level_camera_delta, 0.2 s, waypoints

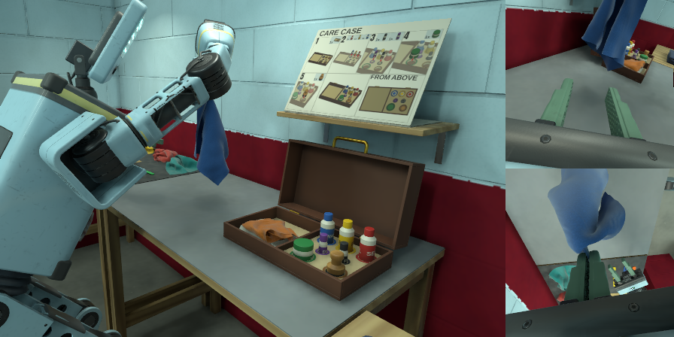R -165 72 1294, -17 97 19, -67 3 -74, 2. L -372 271 1410, 94 14 -33, -33 1 -94, 41. Base. Camera 477, 1 25 97, 100 -3 0

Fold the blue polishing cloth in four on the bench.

R501500500498512502499 L500500500500501501500 B500500500
